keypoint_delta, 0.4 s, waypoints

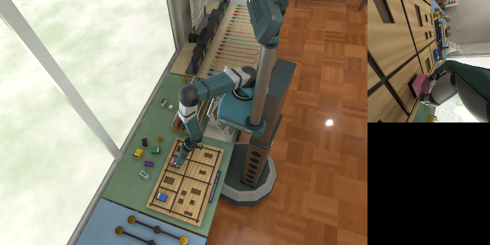R -225 1366 655, -57 79 21, -34 0 -94, 20, tips 15 23 124, 15 72 125, 6 45 63. Base. Camera 2203, -10 82 57, 99 12 0

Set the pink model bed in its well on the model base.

R501502499494499484505499512t502519496i503482496m500500501 B500500500
